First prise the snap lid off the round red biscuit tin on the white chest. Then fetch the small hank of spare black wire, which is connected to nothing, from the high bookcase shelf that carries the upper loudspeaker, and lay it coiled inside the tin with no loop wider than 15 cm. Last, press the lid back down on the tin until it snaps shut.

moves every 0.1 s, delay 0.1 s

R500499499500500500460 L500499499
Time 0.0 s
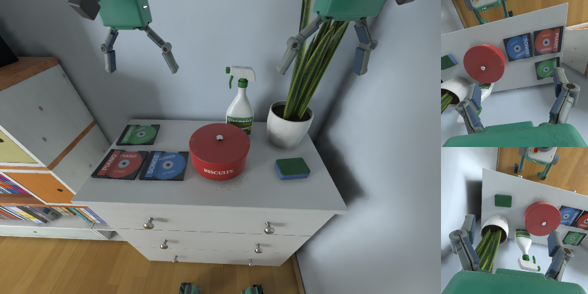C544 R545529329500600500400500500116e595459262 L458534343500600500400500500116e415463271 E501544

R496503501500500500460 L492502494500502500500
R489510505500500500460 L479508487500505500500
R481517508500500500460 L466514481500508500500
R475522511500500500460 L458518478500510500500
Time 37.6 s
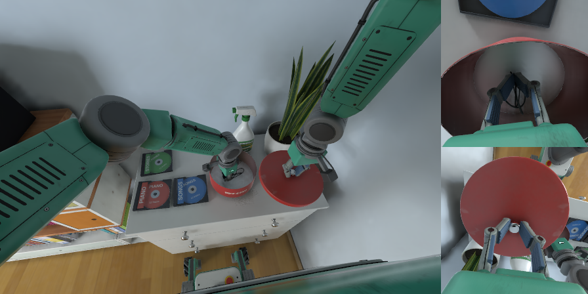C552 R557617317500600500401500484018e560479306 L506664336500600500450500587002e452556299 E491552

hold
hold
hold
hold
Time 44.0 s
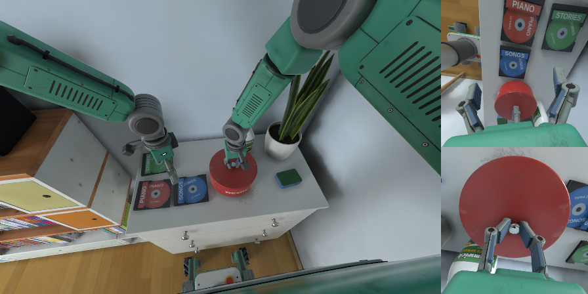C552 R513646341500600500401500484017e541515319 L458619322500600500449500586116e405505294 E491552

hold
hold
hold
R500498499500500500528
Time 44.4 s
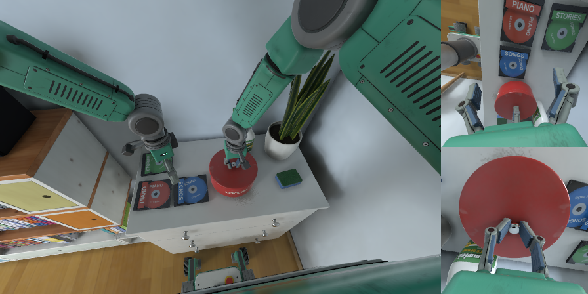C552 R513646341500600500401500484017e542515319 L458619322500600500449500586116e405504294 E491552

hold
hold
hold
hold
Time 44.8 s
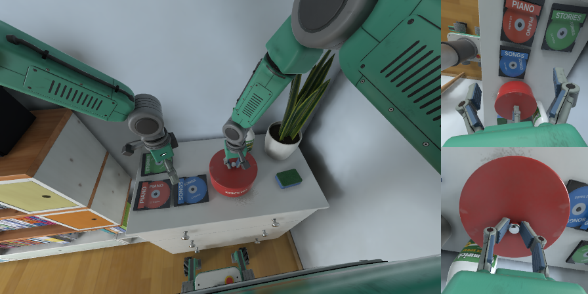C552 R513646341500600500401500484043e542514319 L458619322500600500449500586116e405504294 E491552

hold
hold
hold
R500497499
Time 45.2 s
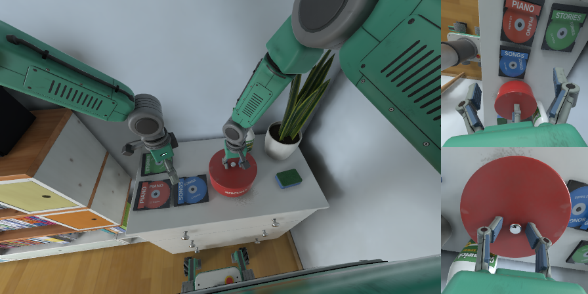C552 R513646341500600500401500484045e542514319 L458619322500600500449500586116e405504294 E491552

R500489498
R501478497500500500540
R504470495500500500540
R508466492500500500540
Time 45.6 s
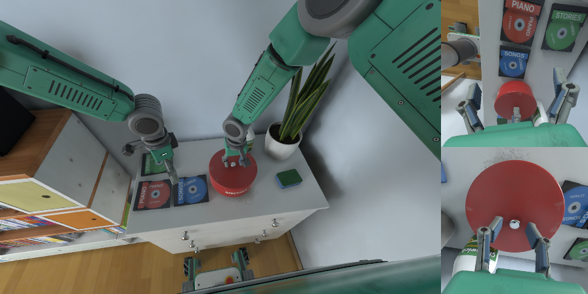C552 R514639340500600500401500484045e543508317 L458619322500600500449500586116e405504293 E491552

R514462487500500500540
R518460482500500500540
R520462480500500500540
R520466481500500500538
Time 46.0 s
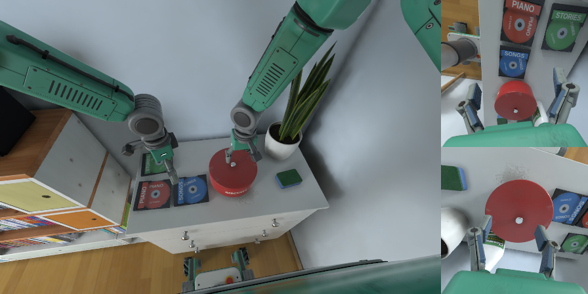C552 R520623334500600501401500484085e548491312 L458619322500600500449500586116e405504293 E491552

R516474485
R511482490
R505491494
hold
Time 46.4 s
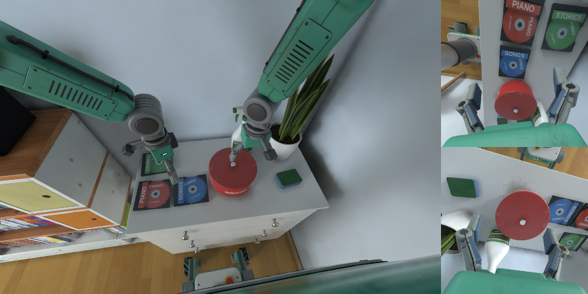C552 R525615330500600501401500484116e552483308 L458619322500600500449500586116e405504294 E491552

hold
hold
hold
hold
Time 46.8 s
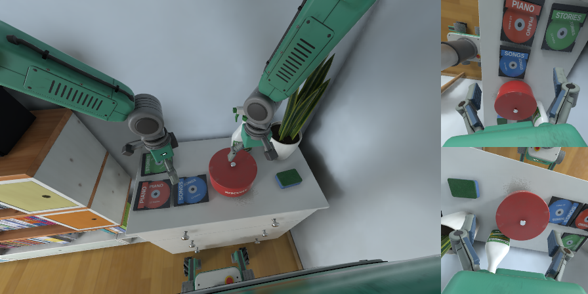C552 R525615330500600500401500484116e552483308 L458619322500600500449500586116e405504294 E491552

hold
hold
hold
hold
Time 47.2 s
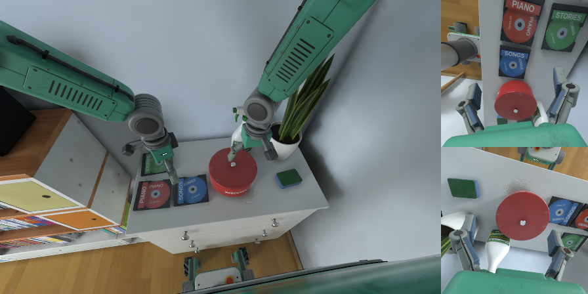C552 R525615330500600500401500484116e552483308 L458619322500600500449500586116e405504294 E491552

hold
hold
hold
hold
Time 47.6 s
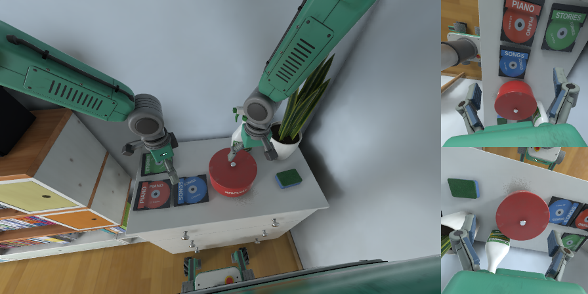C552 R525615330500600500401500484116e552483308 L458619322500600500449500586116e405504294 E491552

hold
hold
hold
hold
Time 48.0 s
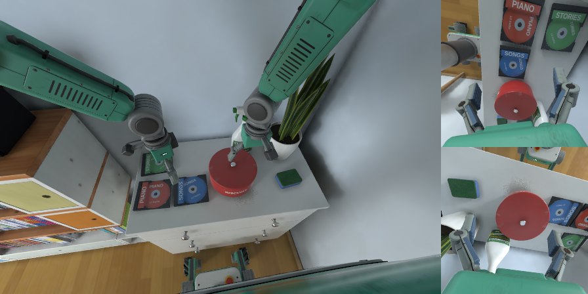C552 R525615330500600500401500484116e552483308 L458619322500600500449500586116e405504294 E491552

done
